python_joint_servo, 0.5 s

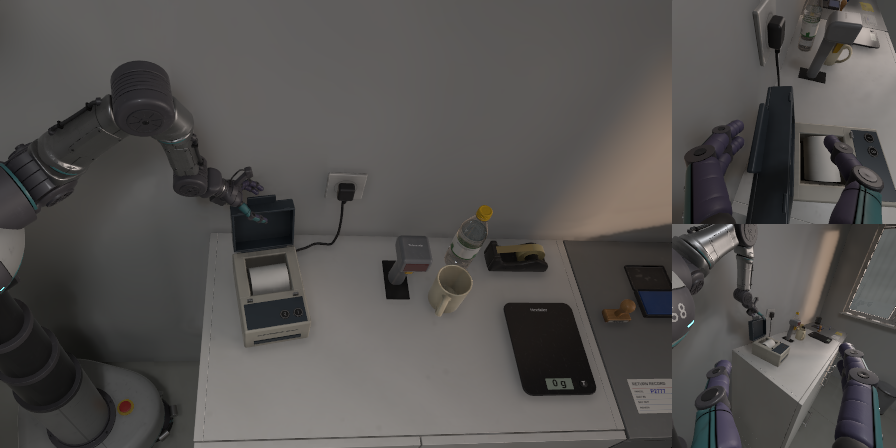R joints 142 81 30 136 11 -30 -32, 253 -95 365, 16 98 -7, 95 -13 28, 83, tips 0 -50 96, 8 49 97, -8 49 97. L joints 149 31 -51 131 -8 42 100, 215 487 223, 43 61 -67, 82 -57 0, 65, tips 0 39 96, 8 -37 97, -8 -38 97. Torso joints 461. Camera 699 4 1159, -30 49 -82, 74 66 12
right.servo_j([2.472, 1.405, 0.530, 2.378, 0.188, -0.517, -0.557])
right.gripper.move(0.083)
right.move_thumb(0.000, -0.050, 0.096)
right.move_index(0.008, 0.049, 0.097)
right.move_middle(-0.008, 0.049, 0.097)
left.servo_j([2.609, 0.542, -0.885, 2.287, -0.146, 0.731, 1.745])
left.gripper.move(0.065)
left.move_thumb(0.000, 0.039, 0.096)
left.move_index(0.008, -0.037, 0.097)
left.move_middle(-0.008, -0.038, 0.097)
torso.move(0.461)

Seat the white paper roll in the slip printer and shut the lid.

right.servo_j([2.471, 1.404, 0.531, 2.377, 0.190, -0.518, -0.558])
left.servo_j([2.474, 0.406, -0.666, 2.256, 0.098, 0.685, 1.736])
left.move_thumb(0.000, 0.038, 0.096)
left.move_index(0.008, -0.037, 0.098)
left.move_middle(-0.008, -0.037, 0.097)
